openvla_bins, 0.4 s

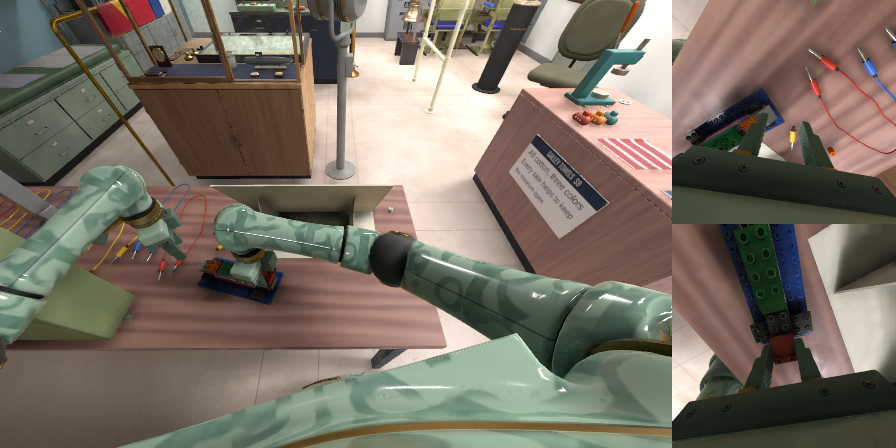R -181 133 576, 0 62 79, 25 -76 60, 30. L -407 61 578, 0 62 78, -54 -66 53, 45. Base. Camera 613, 0 -62 -79

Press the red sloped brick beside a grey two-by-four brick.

128 132 134 130 128 128 0 128 128 128 128 128 128 103 128 128 128
